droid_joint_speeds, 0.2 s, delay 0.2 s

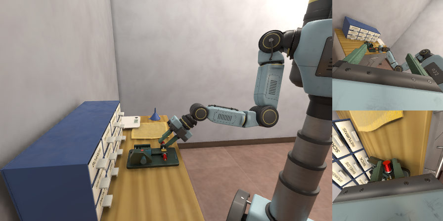R joints 14 -10 47 99 -11 -54 84, 432 -527 847, 55 -49 -68, -48 48 -74, 27. L joints 54 36 -30 87 -51 72 -34, 493 112 1247, -5 -100 -7, -92 1 39, 110. Torso joints 370. Camera 929 -132 1226, -75 -58 -33, -61 79 1

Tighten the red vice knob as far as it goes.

[0.71, 0.60, 0.05, -0.99, -0.28, -1.31, 0.01, 0.75, 0.00, 0.00, 0.00, 0.00, 0.00, 0.00, 0.00, 0.00, 0.000]
